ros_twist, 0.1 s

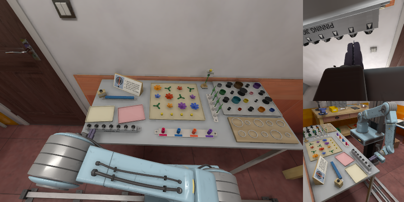R 325 493 64, 98 -4 -18, 4 100 1, 2. Base. Camera 16 186 698, 63 1 -77, 2 -100 0

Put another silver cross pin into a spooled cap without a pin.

twist: {linear: {x: -0.001, y: -0.001, z: -0.032}, angular: {x: 0.00, y: 0.00, z: 0.00}}
gripper: {position: 0.000}
cmd_vel: {linear: {x: 0.000, y: 0.000}, angular: {z: 0.00}}
